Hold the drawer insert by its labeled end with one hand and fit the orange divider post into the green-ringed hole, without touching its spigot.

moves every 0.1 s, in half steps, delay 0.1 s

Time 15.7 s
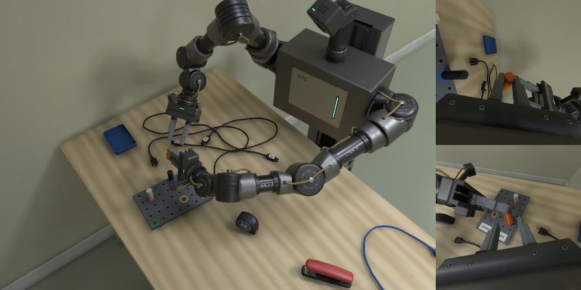C548 R457762489469568433408497539036e510665520 L451767479435516574516408535019e559755440

R507514495506490501500 L482512452467480512500
R511526492510486498490 L481512450465480511500
R514532489514482498500e500528469 L482510448463480510500
R515536488514480498495e501534460 L484508449464480508500
R516538486514478498500e497532467 L485508450463482506500
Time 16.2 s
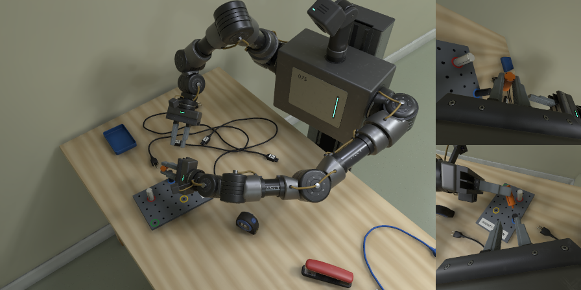C548 R459767487475572435405495531026e509668517 L447770466422529556516424562019e563756434

R517538489515476497494 L484508449463484506500
R517538489513476496500 L483506451461484505500e500490496
R515536488513476497495 L483508451462484503500
R516538486513476497500 L485508450462484500500
R517538489513476497497 L486508448462484500500
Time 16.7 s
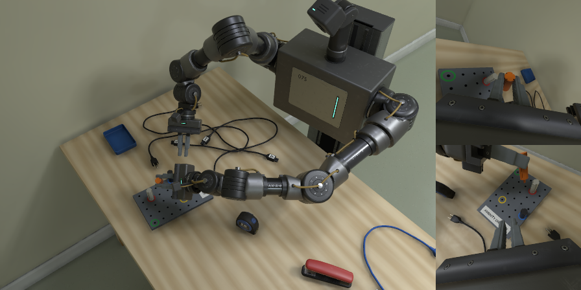C548 R463776484490580441401495511010e507675511 L443772454414539533509448585019e564754432

R516538490512476495500 L486508448460486499500
R513538493512476495495 L485514450461486498500
R510538494511476497500 L486518452462486496500
R508540497508480497500 L488526458463486494500
R505542498505488498500 L492532460463488494500
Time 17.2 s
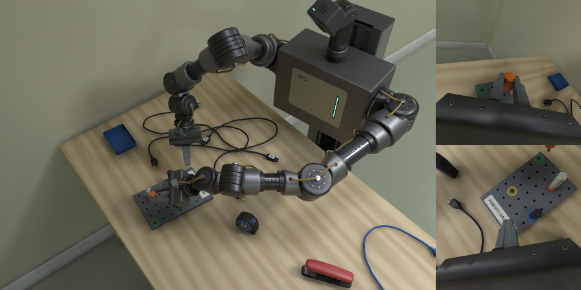C548 R467786482504586449401498489000e504682507 L439776441412547507497479598019e562749433

R503540499503494499500e488538480 L494536468471490494500
R502532501e495538479 L495540475484494496500
R502522501e499526484 L495532484
Re499514493 L498518490
hold
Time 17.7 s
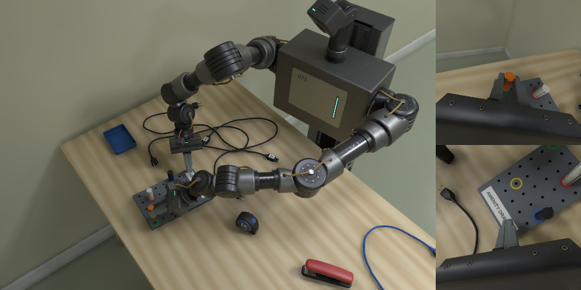C548 R467795481508587451401499483000e501690502 L437784433414551492490500600019e560749437

hold
hold
R500510500 L500506500
R500518500499500497500 L502512501
R500522500 L502516501
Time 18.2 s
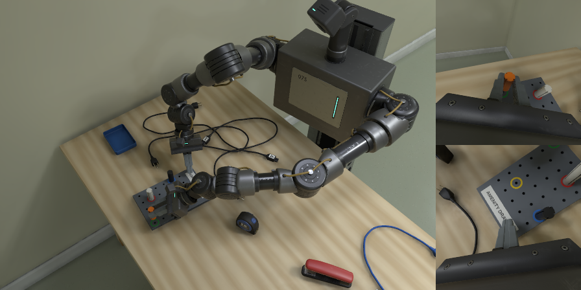C548 R467795481508587451401499483000e501691502 L437785433414551492490500600019e560750437

R500520500 L500516500
R502516501 L500514500
R502512501 L502512501
R500508500 L503508499
R500508500 L501506498
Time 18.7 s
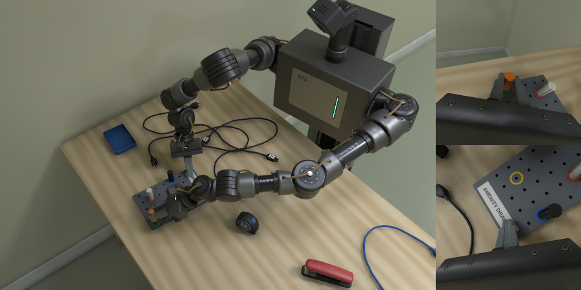C548 R467800481509586450401500483000e499695501 L438789433414551492490500600019e560752437

L498504499
hold
hold
hold
L499504497
L497508496
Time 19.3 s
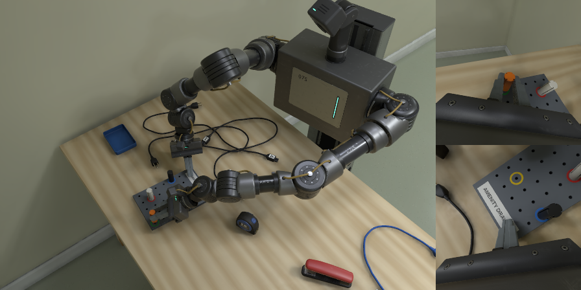C548 R467800481509586450401500483000e499695501 L438790433414551492490500600019e560752437

L496510498
L497510501
L499510502
L500512500
L500514500
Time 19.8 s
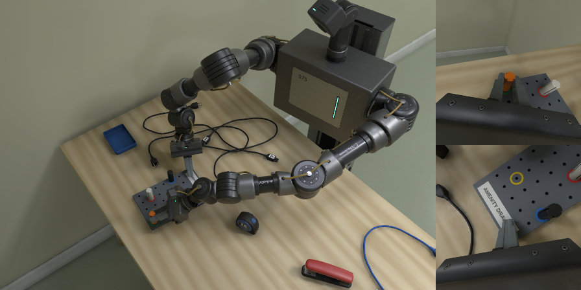C548 R467800481509586450401500483000e499695501 L437791433414550491490500599019e560753438

L500518500
L500520500
L500522500
L498524499
L498526499
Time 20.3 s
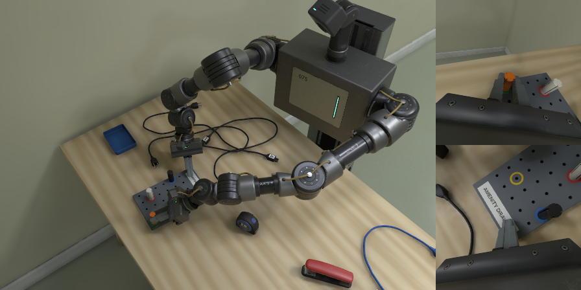C548 R467800481508586450401500483000e499695501 L438793433413549491490500599019e560754438

L498524499
L500528500
hold
hold
L498522499
L498516499
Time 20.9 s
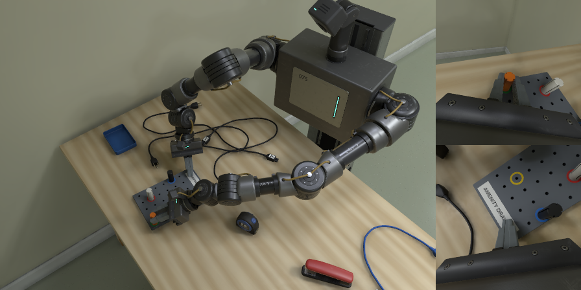C548 R468800481508586450401500483000e498695501 L437793433413549491490500599019e560755438

L498510499
L500504500
L500500500
hold
hold
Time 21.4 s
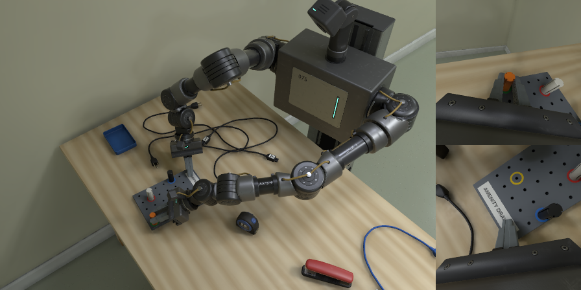C548 R468800481509586450401500483000e499695501 L437793433414550491490500600019e560754438

L500496500
L500494500
hold
hold
hold
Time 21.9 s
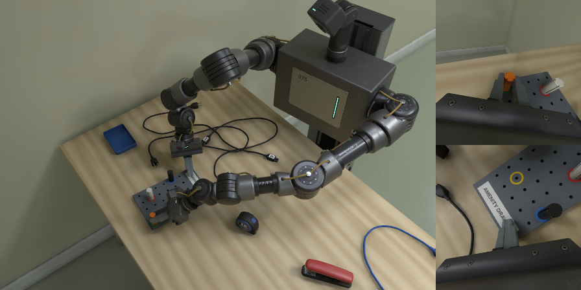C548 R468800481509586450401500483000e499695501 L437793433414551492490500600019e560754438

hold
hold
L500502500
L500504500500500500514
hold
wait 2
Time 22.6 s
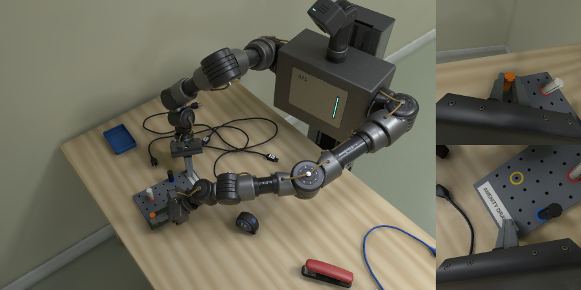C548 R468800481509586450401500483000e499695501 L437793433414551491490500600025e560754438

hold
hold
L500500500
R500496500 L504484500
R500482500 L511462501500500500503
R500462504 L522438500
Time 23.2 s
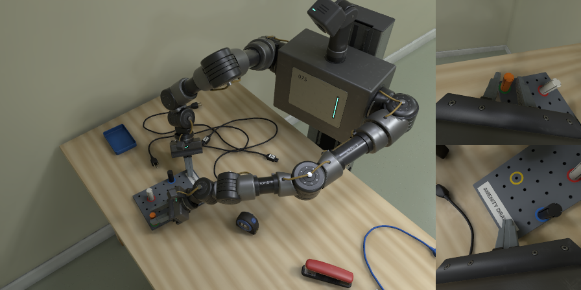C548 R467799481509586450401501483000e499695501 L438791433414551492490500600033e560753437

R500442513500500500523 L533418501500502500519
R497424523 L541408503
R493412530500500500540e519432537 L545408505500500500511
R493416530500500500528e519436537 L541422503
R496432525e517450532 L532438503
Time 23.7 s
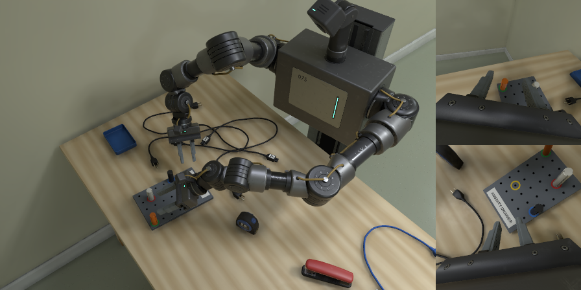C548 R466782486509586450401500483038e503683506 L447771434414550492490500600060e567745427

R499462515e511472517 L520466501
R500486504
hold
L498502499
R500500500
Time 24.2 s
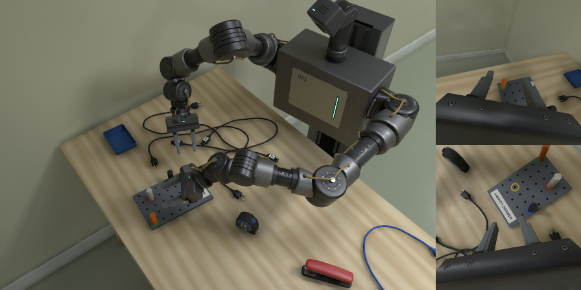C548 R466776489509586451401500483044e505677511 L450765434414551492490500600060e569741423

hold
hold
L500500500
hold
hold
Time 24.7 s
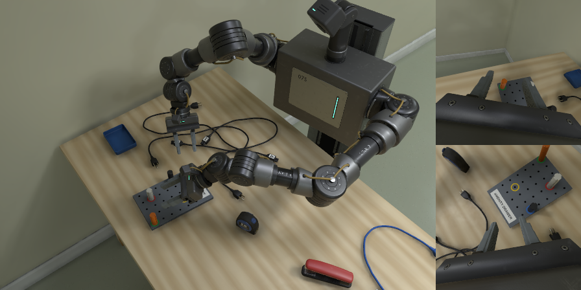C548 R466776489509586451401501483044e505677511 L450764434414551492490500600060e569741423

hold
hold
hold
hold
hold
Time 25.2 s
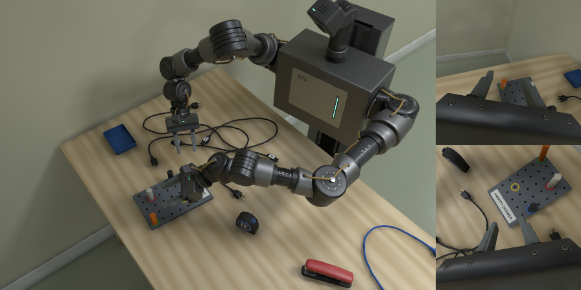C548 R466776489509586450401500483044e505677511 L450764434414551492490500600060e569741423

done
